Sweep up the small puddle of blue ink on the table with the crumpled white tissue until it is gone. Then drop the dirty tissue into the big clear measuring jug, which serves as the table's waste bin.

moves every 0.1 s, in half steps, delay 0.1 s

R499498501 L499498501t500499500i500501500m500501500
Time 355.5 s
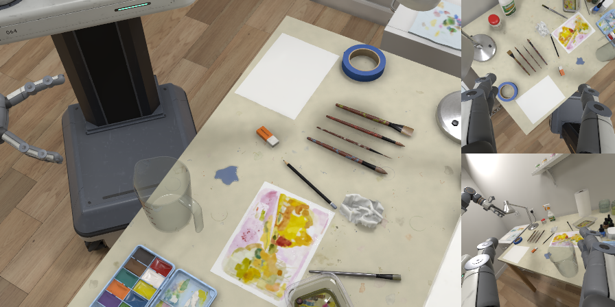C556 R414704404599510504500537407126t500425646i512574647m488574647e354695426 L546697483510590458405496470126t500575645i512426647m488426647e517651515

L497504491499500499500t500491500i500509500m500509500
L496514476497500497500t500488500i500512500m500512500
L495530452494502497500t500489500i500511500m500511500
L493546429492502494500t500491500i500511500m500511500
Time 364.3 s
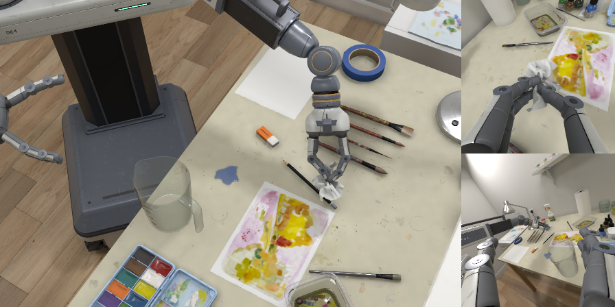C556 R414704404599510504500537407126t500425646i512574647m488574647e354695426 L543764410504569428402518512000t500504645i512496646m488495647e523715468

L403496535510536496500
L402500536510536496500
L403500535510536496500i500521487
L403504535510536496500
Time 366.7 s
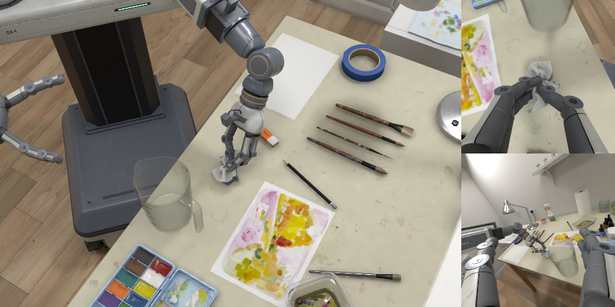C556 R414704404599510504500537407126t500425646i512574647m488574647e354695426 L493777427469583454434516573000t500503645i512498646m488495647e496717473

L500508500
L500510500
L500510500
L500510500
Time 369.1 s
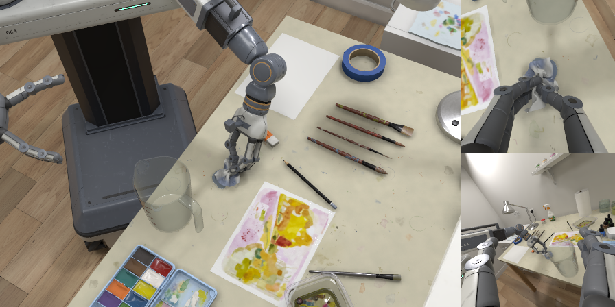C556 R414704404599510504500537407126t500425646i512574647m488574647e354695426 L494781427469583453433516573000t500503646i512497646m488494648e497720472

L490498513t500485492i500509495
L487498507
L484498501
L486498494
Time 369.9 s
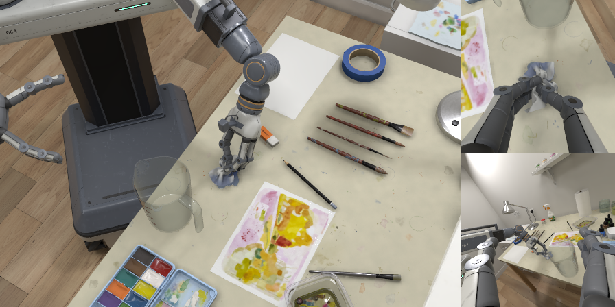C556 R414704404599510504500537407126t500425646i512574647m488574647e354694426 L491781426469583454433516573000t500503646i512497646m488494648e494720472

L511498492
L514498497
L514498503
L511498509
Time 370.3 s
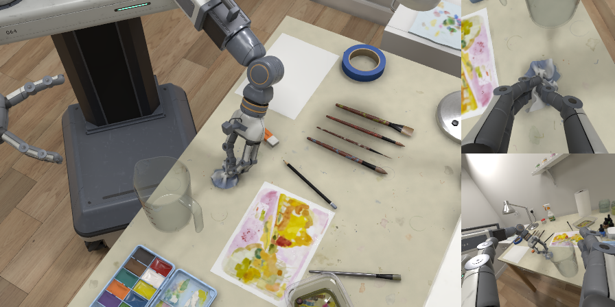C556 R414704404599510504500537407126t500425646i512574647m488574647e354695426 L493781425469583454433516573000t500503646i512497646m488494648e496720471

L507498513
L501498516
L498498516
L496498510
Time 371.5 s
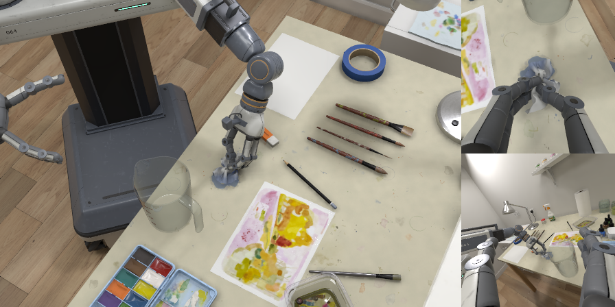C556 R414704404599510504500537407126t500425646i512574647m488574647e354695426 L492781428469583454433516573000t500504644i512496644m488494646e496720473

L485500484t500522502i500481502m500480501
L488500479t500512500m500489500
L493498476t500505500m500496500
L499500473t500502500i500498500
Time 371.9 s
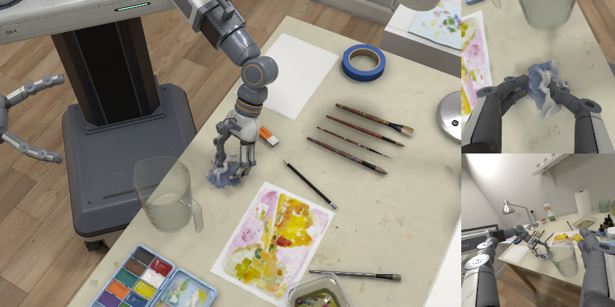C556 R414704404599510504500537407126t500425646i512574647m488574647e354694426 L489782424469583454433516573034t500526645i512475647m488475647e493720470

L508500473
L513500476t500501500
L520500481
L524500488
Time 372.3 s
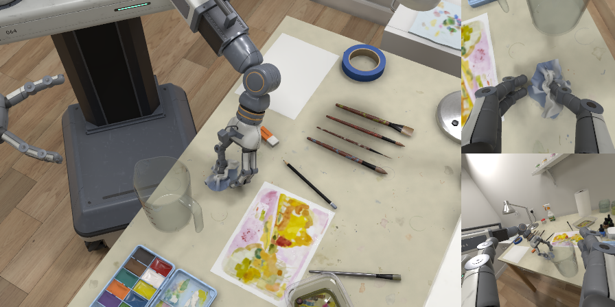C556 R414704404599510504500537407126t500425646i512574647m488574647e354694426 L491782420469583454433515573035t500527645i512475647m488475647e495721466

L526500498
L523500506t500499500
L518500516
L511500520
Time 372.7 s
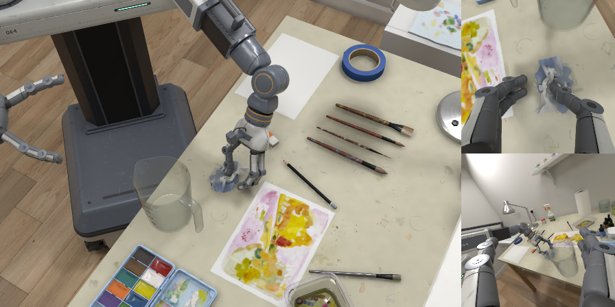C556 R414704404599510504500537407126t500425646i512574647m488574647e354695426 L495782419469583454433515573035t500527645i512475647m488475647e499721465

L502500523t500499501
L495500521t500500501
L487498518
L481498512t500503501
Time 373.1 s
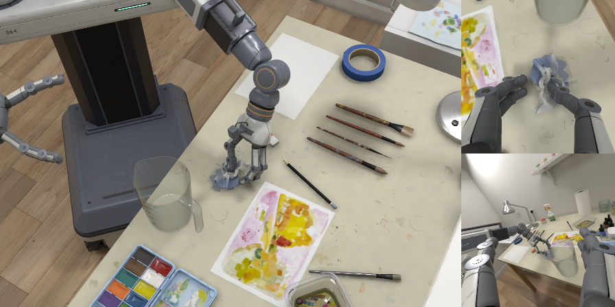C556 R414704404599510504500537407126t500425646i512574647m488574647e354695426 L496782423469583453433516572032t500523645i512475647m488475647e499721468

L479500504
L480500494t500504501
L486500486
L492500480
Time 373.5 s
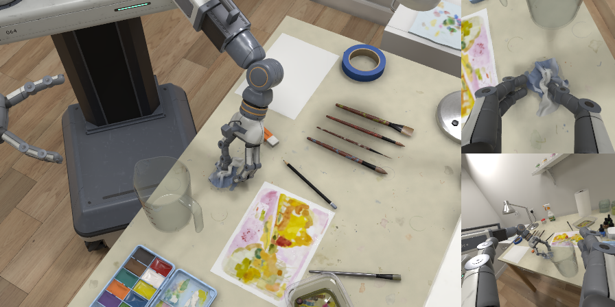C556 R414704404599510504500537407126t500425646i512574647m488574647e354694426 L492782423469583454433516573033t500524645i512475647m488475647e496721469

L503500480t500504501
L512500483t500503500
L519500490
L521502499
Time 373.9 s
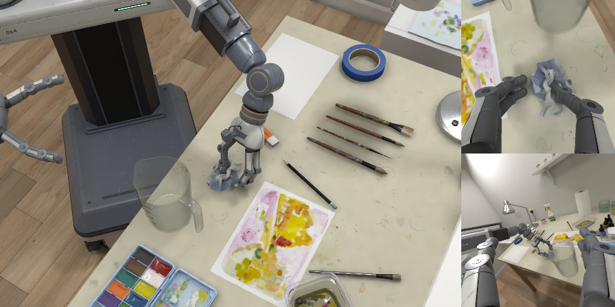C556 R413704404599510504500537407126t500425646i512574647m488574647e354695426 L493781420469583454433515573037t500529646i512475647m488475647e496721466

L520502509t500499500
L514500517t500498500
L504500521
L494500523t500499500
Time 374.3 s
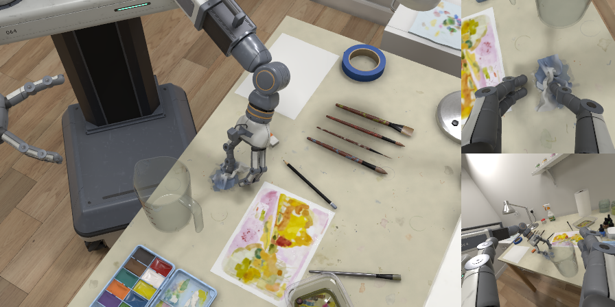C556 R414704404599510504500537407126t500425646i512574647m488574647e354695426 L496781421469583454433515573035t500527646i512475647m488475647e499721467

L484500515
L480500508
L480500497
L482498490t500502501
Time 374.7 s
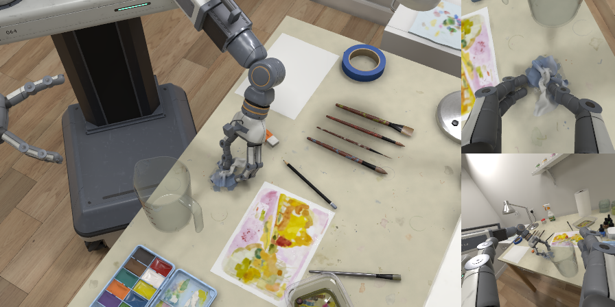C556 R414704404599510504500537407126t500425646i512574647m488574647e354694426 L493782424469583454433516573033t500524645i512475647m488475647e497721470

L488498481t500503501
L495498477
L505500479
L514500483
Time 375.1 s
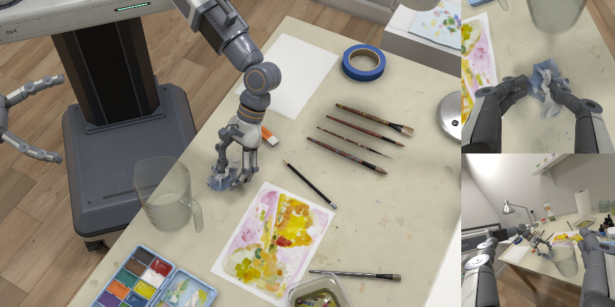C556 R414704404599510504500537407126t500425646i512574647m488574647e354694426 L491781420469583454433515573035t500527646i512475647m488475647e495721466

L520500489
L524500496
L523500506
L518500513t500499500
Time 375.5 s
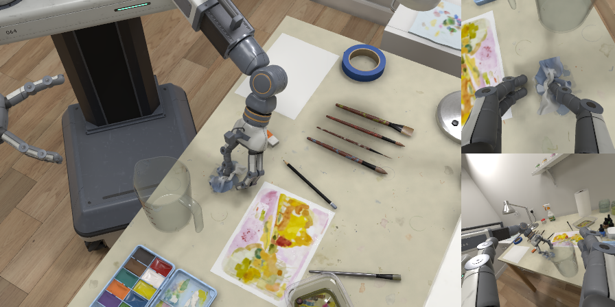C556 R413704404599510504500537407126t500425646i512574647m488574647e354695426 L495781419469583454433515573036t500528646i512475647m488475647e498721465

L512500519
L505500523
L497500523
L490500521
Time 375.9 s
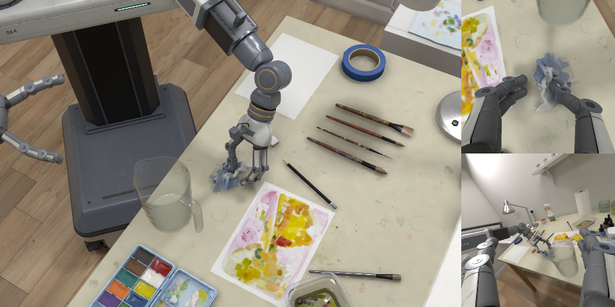C556 R414704404599510504500537407126t500425646i512574647m488574647e354695426 L497782422469583453433516572034t500526645i512475647m488475647e500721467

L484500515
L479500509
L476498501
L476498492t500503501
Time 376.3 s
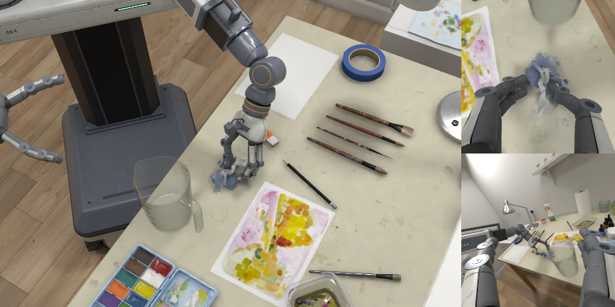C556 R414704404599510504500537407126t500425646i512574647m488574647e354694426 L493782425469583453433516573033t500524645i512475647m488475647e497721470

L483500486
L488500481
L495500477t500503500
L500500477
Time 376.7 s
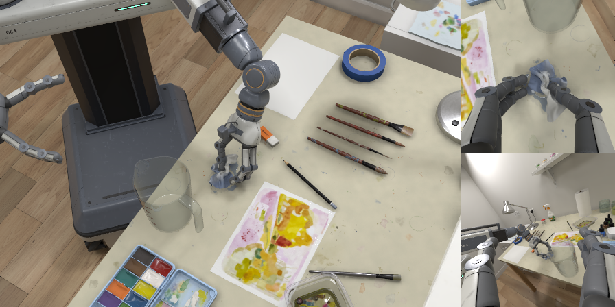C556 R414704404599510504500537407126t500425646i512574647m488574647e354694426 L490782421469583454433515573034t500526646i512475647m488475647e494721467

L510500479
L516500482
L520500489
L523500495t500499501
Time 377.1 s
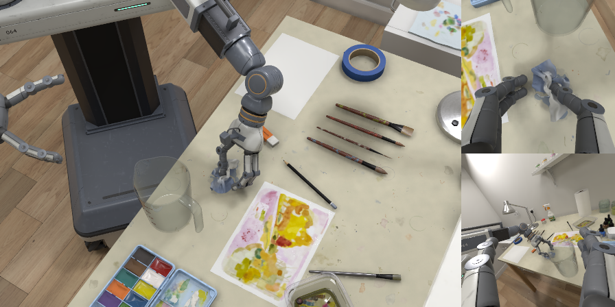C556 R413704404599510504500537407126t500425646i512574647m488574647e354695426 L492781418469583454433515573037t500529645i512475647m488475647e496721465

L523500503t500498501
L522500509
L518500516t500498500
L514500520
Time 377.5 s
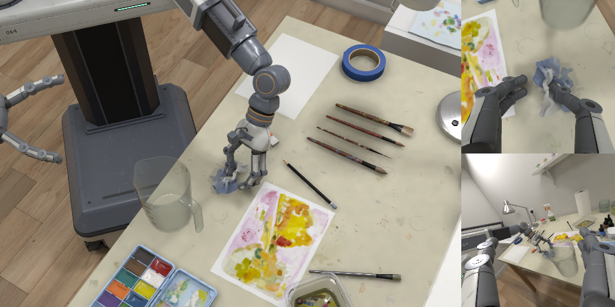C556 R413704404599510504500537407126t500425646i512574647m488574647e354695426 L496781419469583454433515573035t500527646i512475647m488475647e499721465

L507500524
L499500525
L491500522
L487500518
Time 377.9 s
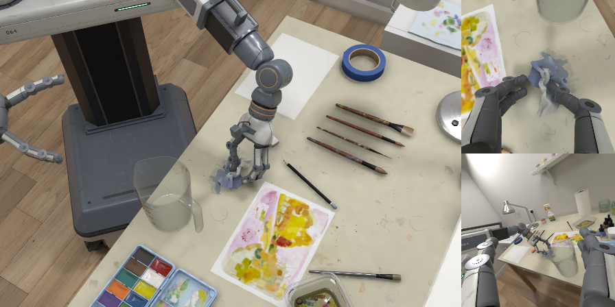C556 R414704404599510504500537407126t500425646i512574647m488574647e354694426 L497782424469583453433516573032t500524645i512475647m488475647e500721469

L483498514t500502500
L479498509t500503500
L476498501
L477498497t500503501
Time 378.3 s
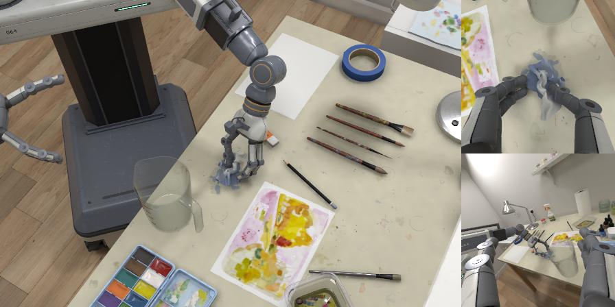C556 R414704404599510504500537407126t500425646i512574647m488574647e354695426 L493782426469583454433516573033t500525645i512475647m488475647e496721471

L486500497
hold
hold
L490500496
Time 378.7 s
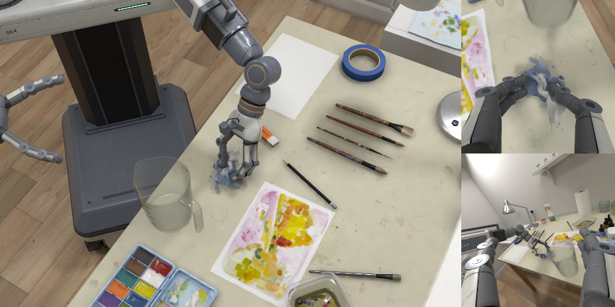C556 R414704404599510504500537407126t500425646i512574647m488574647e354694426 L491782425469583454433516573034t500525645i512475647m488475647e495721471

L480498491t500503501
L476498487
L479500484t500503500
L486500480
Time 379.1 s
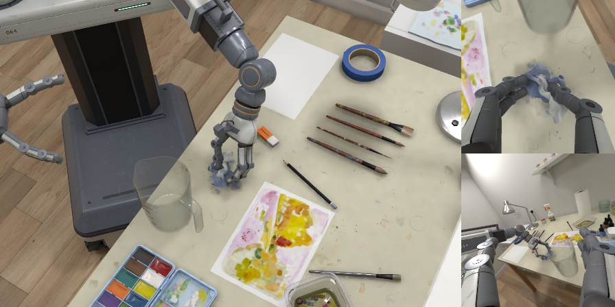C556 R414704404599510504500537407126t500425646i512574647m488574647e354695426 L488781423469583454433516573035t500527646i512475647m488475647e492720469

L491500476
L498500472
L503500472
L509500475t500499501
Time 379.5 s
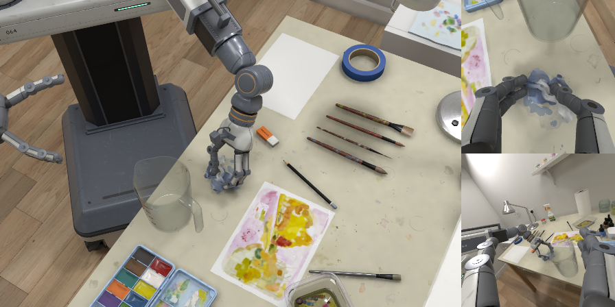C556 R414704404599510504500537407126t500425646i512574647m488574647e354694426 L487781418469583454433515573037t500529645i512475647m488475647e491721466

L515500478
L520500481t500498500
L524500485t500498500
L526500492t500497500
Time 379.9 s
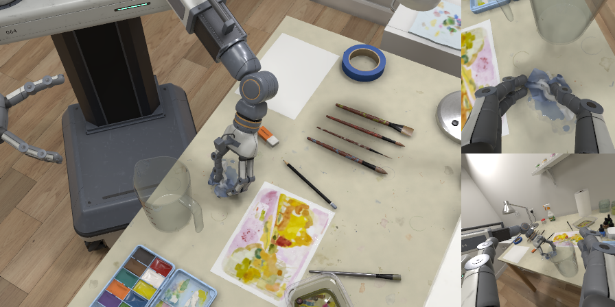C556 R414704404599510504500537407126t500425646i512574647m488574647e354695426 L490781414469583454433515573036t500528646i512475647m488475647e495721461

L526500498
L527500505t500498500
L527500508
L525500512
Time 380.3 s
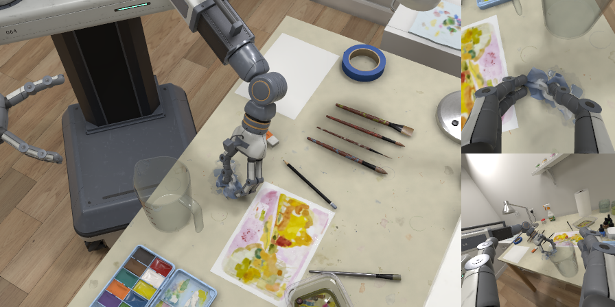C556 R414704404599510504500537407126t500425646i512574647m488574647e354695426 L494782414469583454433515573034t500525646i512475647m488475647e498721460

L522498517
L518498522
L512498524t500501500
L507498527
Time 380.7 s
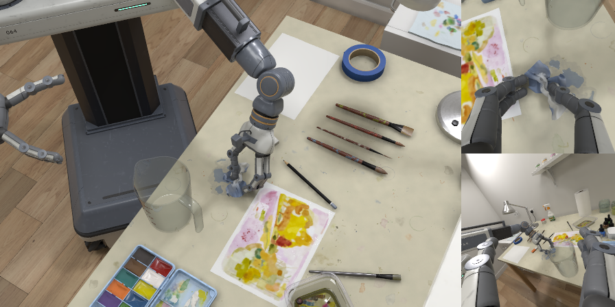C556 R414704404599510504500537407126t500425646i512574647m488574647e354695426 L498782418469583453433516573033t500525646i512475647m488475647e502721464

L502498528t500501499
L495500527
L490500524t500501500
L485498522
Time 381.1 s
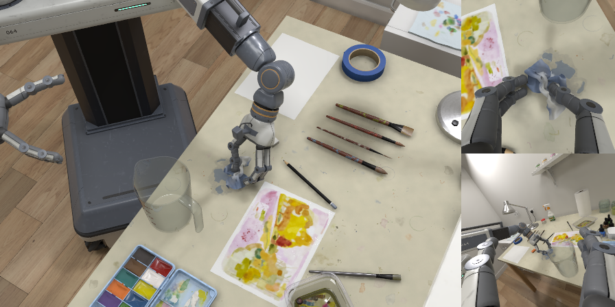C556 R414704404599510504500537407126t500425646i512574647m488574647e354694426 L498782422469583453433516573033t500525645i512475647m488475647e501721467

L483498519
L478498515
L476498509t500502501
L474498505
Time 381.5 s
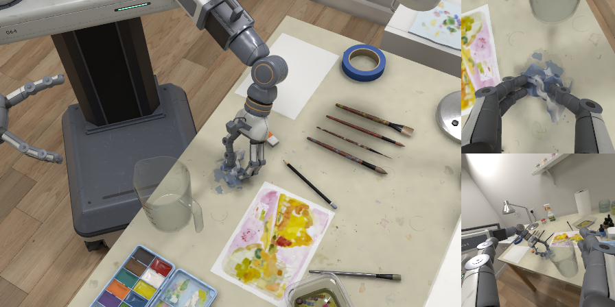C556 R414704404599510504500537407126t500425646i512574647m488574647e354694426 L495782426469583453433516572033t500525645i512475647m488475647e498721471

L473498501
L473500495
L475500491
L478500485
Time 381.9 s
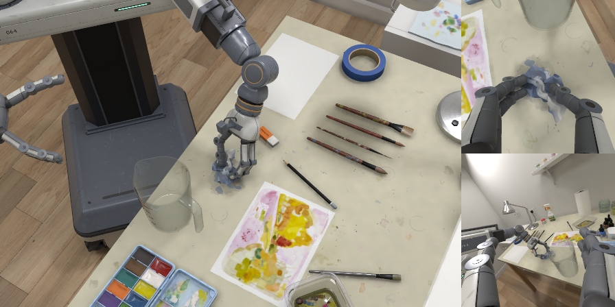C556 R414704404599510504500537407126t500425646i512574647m488574647e354694426 L489781425469583454433516573034t500526646i512475647m488475647e493720471

L482500481t500502500
L486500477
L492500474
L496498473
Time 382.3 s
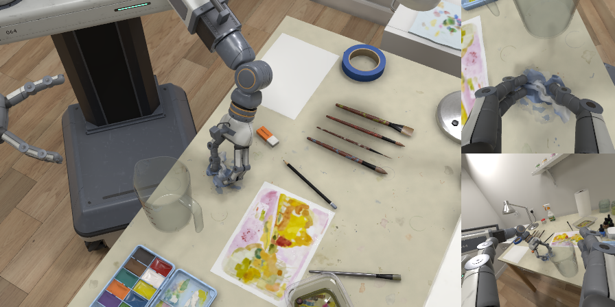C556 R414704404599510504500537407126t500425646i512574647m488574647e354695426 L486782422469583454433516573035t500527645i512475647m488475647e491720469

L502498473
L508500476
L512500478
L517500481t500499501
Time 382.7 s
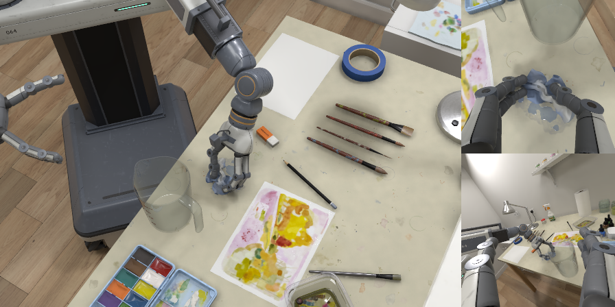C556 R414704404599510504500537407126t500425646i512574647m488574647e354695426 L487781417469583454433515573036t500528645i512475647m488475647e491721464

L522500482
L526500489
L527500493t500498500
L527500499
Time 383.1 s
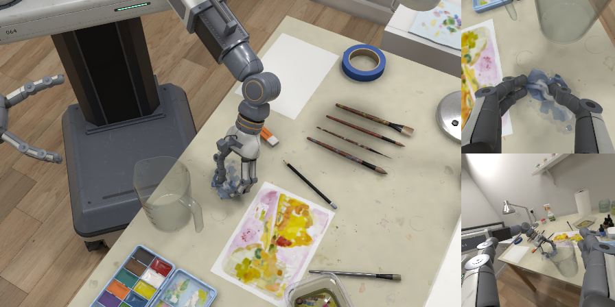C556 R413704404599510504500537407126t500425646i512574647m488574647e354695426 L491781414469583454433515573035t500527646i512475647m488475647e495721461

L527500505
L525500512
L522500515t500499499
L521500519
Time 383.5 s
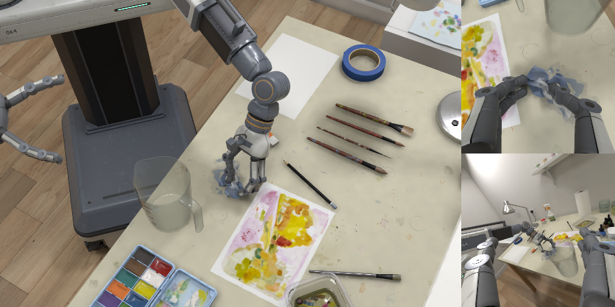C556 R414704404599510504500537407126t500425646i512574647m488574647e354695426 L496781414469583454433516573034t500526646i512475647m488475647e499721461

L517500523
L511498526t500501500
L504498527
L498498527
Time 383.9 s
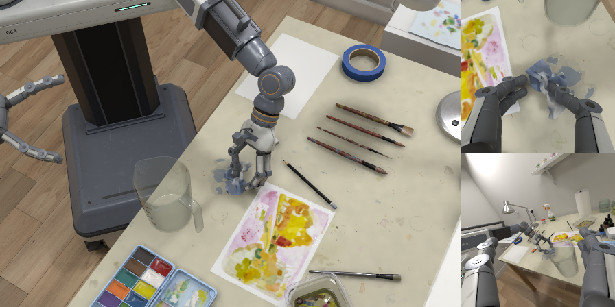C556 R414704404599510504500537407126t500425646i512574647m488574647e354695426 L499782419469583453433516573033t500525645i512475647m488475647e502721465

L491498525
L485498522t500502501
L483498519
L478498515
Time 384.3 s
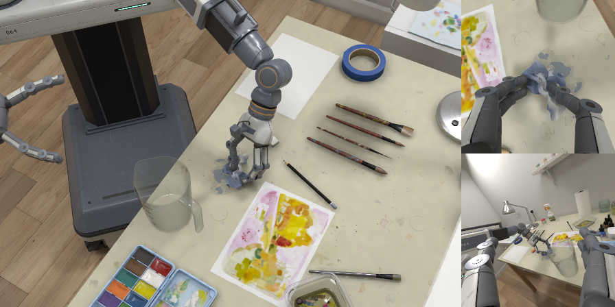C556 R414704404599510504500537407126t500425646i512574647m488574647e354694426 L497782423469583453433516572033t500525645i512475647m488475647e500721469

L476498509
L473498504
L473500498t500502500
L476500490
